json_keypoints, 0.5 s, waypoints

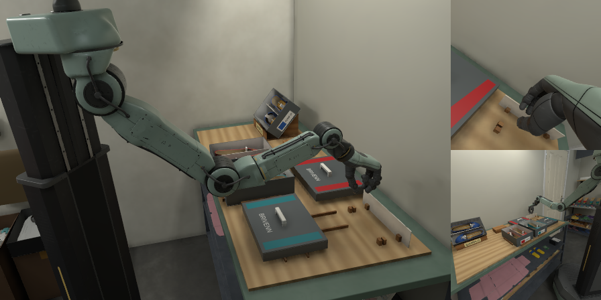R 680 455 123, 6 5 -100, 82 56 8, 16, tips 20 39 149, 30 73 150, 8 73 150, -13 48 80. Base. Camera 732 -659 767, -40 82 -41, 91 41 -7
{"arm": {"points": [672.8, 448.8, 242.8, 665.4, 445.3, 121.7, 694.7, 465.4, 124.6], "thumb": [20.0, 38.6, 149.2], "index": [30.5, 73.3, 149.7], "middle": [7.7, 73.5, 150.1], "ring": [-13.4, 48.1, 79.7]}, "base": [0.0, 0.0, 0.000]}

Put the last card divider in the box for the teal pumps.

{"arm": {"points": [745.3, 425.5, 221.7, 740.4, 423.4, 100.5, 769.3, 443.6, 104.2], "thumb": [19.8, 38.7, 149.2], "index": [30.5, 73.5, 149.9], "middle": [7.8, 73.4, 150.2], "ring": [-13.4, 48.1, 79.8]}}
